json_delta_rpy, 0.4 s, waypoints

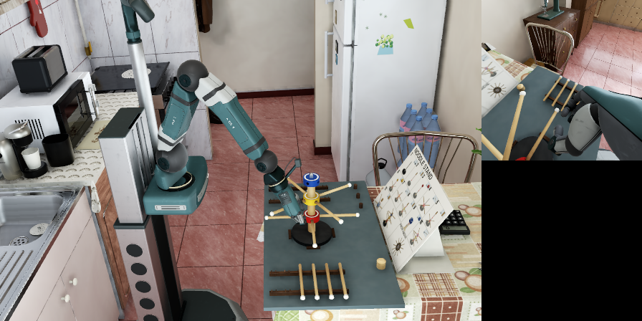R 523 -129 202, 41 47 -78, 17 -88 -44, 11, tips 17 29 107, 17 65 108, 6 43 74. Base. Camera 531 -1474 1192, -13 86 -50, 99 11 -8

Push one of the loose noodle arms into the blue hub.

{"arm": {"position": {"x": -5.2, "y": -60.6, "z": -49.1}, "rotation": {"roll": 10.7, "pitch": 8.4, "yaw": -28.4}, "grip": 0.08, "thumb": {"thumb_x": 0.7, "thumb_y": 3.3, "thumb_z": -2.4}, "index": {"index_x": 0.8, "index_y": -6.9, "index_z": -2.4}, "middle": {"middle_x": -0.6, "middle_y": 0.0, "middle_z": -1.3}}, "base": {"forward": 0.1, "left": 0.0, "turn_left": 0.0}}
